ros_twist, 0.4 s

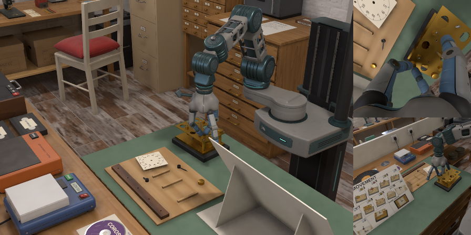R 474 -18 934, 0 0 -100, -99 15 0, 2, tips 0 -10 157, 97 0 156, 0 11 158, -98 0 156. Base. Camera 1292 1094 1725, -47 -75 -47, -84 54 -1

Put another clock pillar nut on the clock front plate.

twist: {linear: {x: -0.004, y: -0.001, z: -0.010}, angular: {x: 0.00, y: 0.00, z: 0.00}}
gripper: {position: 0.000}
thumb: {thumb_x: 0.000, thumb_y: 0.000, thumb_z: 0.000}
index: {index_x: 0.000, index_y: 0.000, index_z: 0.000}
middle: {middle_x: 0.000, middle_y: 0.000, middle_z: 0.000}
ring: {ring_x: 0.000, ring_y: 0.000, ring_z: 0.000}
cmd_vel: {linear: {x: 0.000, y: 0.000}, angular: {z: 0.000}}
